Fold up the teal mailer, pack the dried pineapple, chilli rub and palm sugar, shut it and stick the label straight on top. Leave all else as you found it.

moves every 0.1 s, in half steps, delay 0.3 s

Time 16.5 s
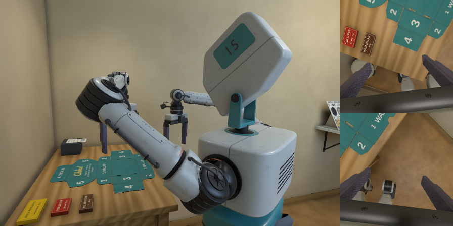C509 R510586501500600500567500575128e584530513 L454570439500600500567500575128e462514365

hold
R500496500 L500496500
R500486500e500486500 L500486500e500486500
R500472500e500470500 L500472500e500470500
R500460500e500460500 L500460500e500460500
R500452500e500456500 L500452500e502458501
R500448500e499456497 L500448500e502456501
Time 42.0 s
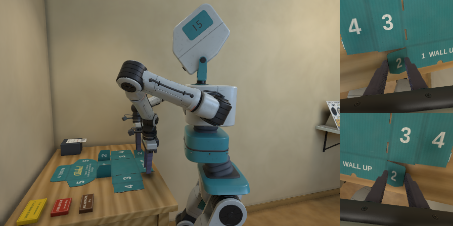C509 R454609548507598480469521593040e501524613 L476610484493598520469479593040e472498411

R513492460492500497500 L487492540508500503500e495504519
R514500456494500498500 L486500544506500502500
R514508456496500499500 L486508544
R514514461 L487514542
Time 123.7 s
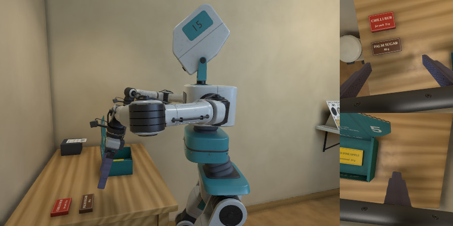C509 R428587555483598496475500597000e495531608 L432600430474596492471500596128e488525371

L405522457501498498500
L413522460501498498500e470508536
L445512476
hold
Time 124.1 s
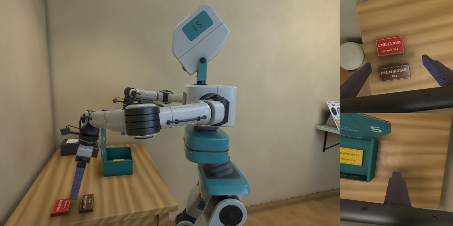C509 R428587555483598496475499597000e495531608 L412605420477597493470500595128e483528376

L499500502
hold
hold
hold
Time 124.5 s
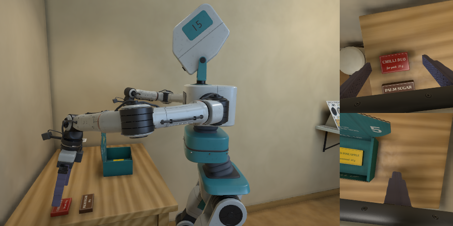C509 R428587555483598496475499597000e495531608 L405606416477597493470500595128e481528379

L505520498500500500481
L508540495
L506544496500498500500
L503534499
L502530501
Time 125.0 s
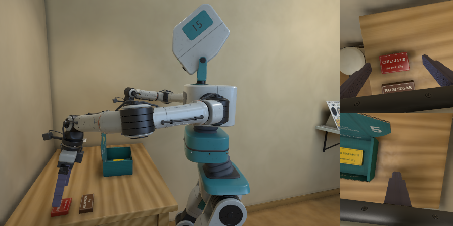C509 R428587555483598496475500597000e495531608 L405609416477597493470500595128e481530379

L500526500
L500516500
hold
hold
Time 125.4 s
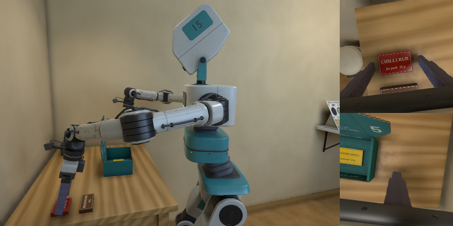C509 R428587555483598496475500597000e495531608 L406617416477597492469500595109e481533379

L500500500500500500474
hold
hold
hold
hold
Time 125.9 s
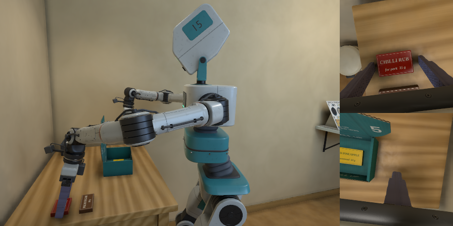C509 R428587555483598496475500597000e495531608 L406618416477597492469500595109e481534380

hold
L502494501
L507466505
L514436507
L537430520e514462480
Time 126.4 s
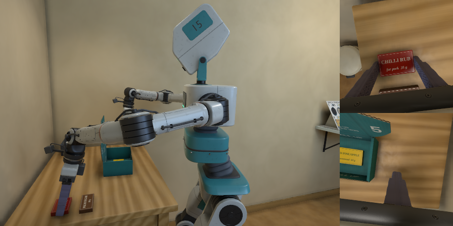C509 R428587555483598496475500597000e495531608 L406618416477597492469500595085e481534379

L559438530500502500500
L577454539
L588468545
L594478547499502497500
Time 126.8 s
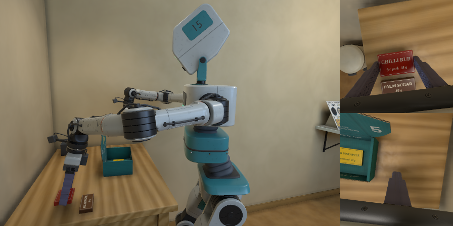C509 R428587555483598496475500597000e495531608 L412606419477597493469500595085e485527375

L597480550e510484491
L592482557501502498500
L584484567
L561486584
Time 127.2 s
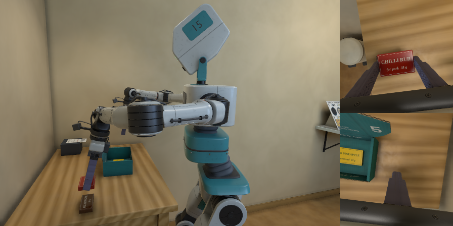C509 R428587555483598496475500597000e495531608 L431599429477597492470500596085e488524371

L536490598501502498500
L510494608
L488498608e439494597
Re502500501 L478500607500502500500
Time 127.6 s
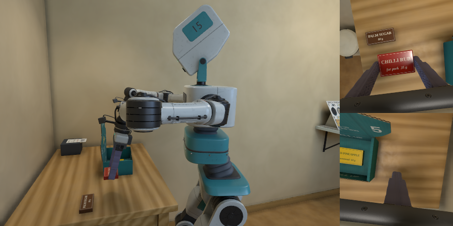C509 R428587555483598496475499597000e495532608 L446596444476597493471500596085e481522380

L474500606
L474502606
L472498607502502501500e476500602
L472500607502504501500e483500605
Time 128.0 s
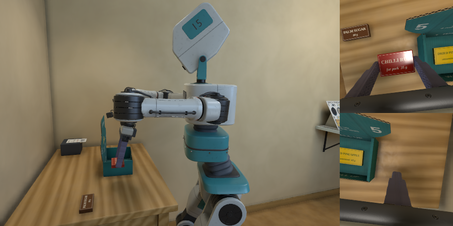C509 R428587555483598496475500597000e495532608 L444595468477597492472501596085e469522402

L470498606e491500605
Re500498500 L472500607
L473500599502502501500
L483500560
